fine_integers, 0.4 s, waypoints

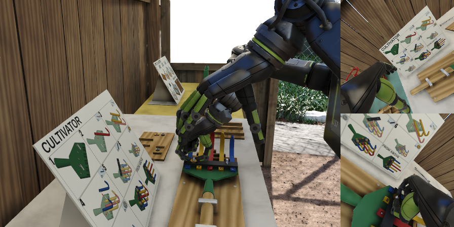R 479 -39 50, 0 0 -100, 100 1 0, 7, tips 17 31 107, 18 61 108, 6 45 63, -10 42 57, -22 42 51. L 403 329 272, 0 0 -100, -100 0 0, 96, tips 15 12 123, 21 -106 124, 4 -106 125, -13 -107 122, -28 -104 102. Base. Camera 406 814 451, 16 -95 -28, -99 -16 -1
47897,-3898,4981,-22052,-22311,-39,694,1749,3114,10685,1821,6092,10837,613,4523,6284,-1044,4244,5657,-2210,4215,5120,40257,32876,27228,22212,-22189,-20,9600,1505,1198,12309,2109,-10566,12423,400,-10620,12530,-1253,-10689,12155,-2814,-10438,10222,0,0,0

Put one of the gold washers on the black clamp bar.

47905,-3911,5644,-22055,-22310,-31,1480,1722,2442,10741,1746,6804,10833,614,4478,6435,-1053,4253,5752,-2147,4130,5161,40275,32885,27215,22220,-22198,-30,9600,1505,1196,12310,2109,-10566,12424,400,-10620,12530,-1253,-10689,12155,-2814,-10438,10222,2,2,1
